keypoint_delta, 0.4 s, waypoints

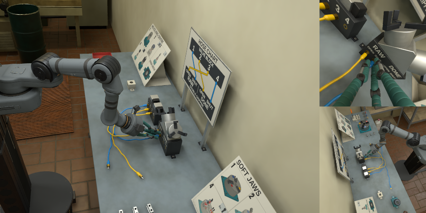R 87 967 948, 75 60 28, 56 -80 22, 16. Base. Camera 1025, 7 63 77, 99 -11 0

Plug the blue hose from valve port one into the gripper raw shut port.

R497499500493510498505493503
